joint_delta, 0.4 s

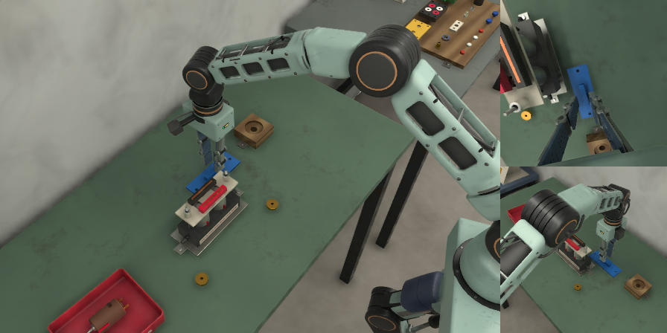R joints 22 54 17 66 -16 62 -74, 641 -147 920, 0 0 -100, 93 -36 0, 26. Torso joints 374. Base. Camera 333 531 1841, 19 -59 -79, -95 -31 1

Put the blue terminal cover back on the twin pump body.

R499517497500497482501500 B500500500
